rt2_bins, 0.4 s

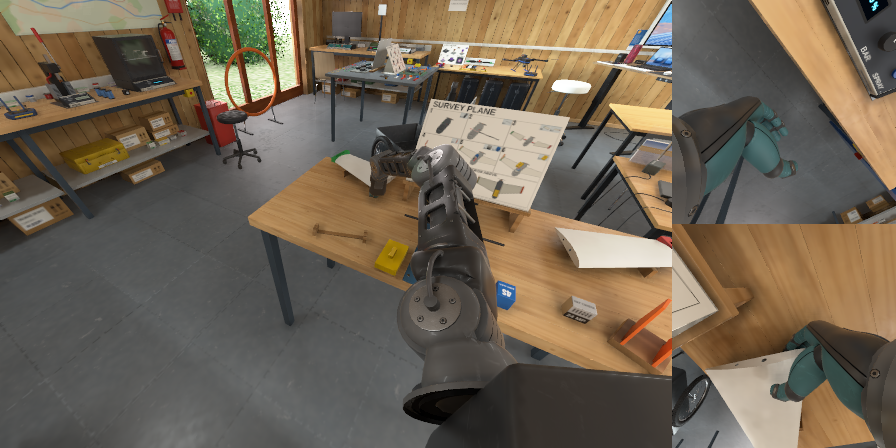R 64 -1028 53, 5 -94 -35, -1 35 -94, 42, tips 15 19 124, 21 76 125, 4 76 125, -12 76 122. L 516 190 131, 82 -46 -34, 30 -17 94, 44, tips 15 -18 124, 21 -77 125, 4 -76 125, -12 -77 122. Base. Head -85 41. Camera 167 -84 624, 6 -75 -65, -100 -8 0

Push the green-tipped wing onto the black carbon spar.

0 128 128 128 128 128 128 180 128 134 128 128 123 128 128 121 128 128 121 128 128 128 128 128 128 128 139 128 128 128 128 128 128 128 128 128 128 128 128 128 128 128 128 128
